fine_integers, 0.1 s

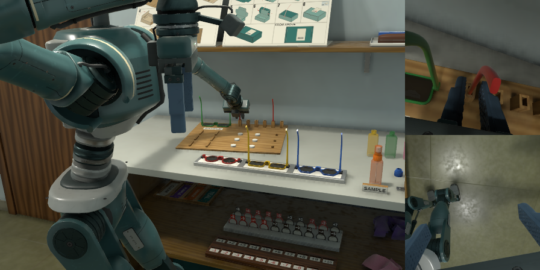R 252 -386 1199, 0 0 -100, -2 -100 0, 110. L 386 803 859, 17 73 -67, 97 -23 0, 18. Base. Camera 318 -1005 1365, -6 95 -31, 100 4 -5
25238,-38638,119924,-31413,349,-11,11000,38584,80330,85934,-19433,-15433,-8698,1777,0,0,0

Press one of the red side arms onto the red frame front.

25222,-38641,119922,-31413,349,-8,11000,38549,80377,85949,-19426,-15430,-8702,1777,10,-2,0
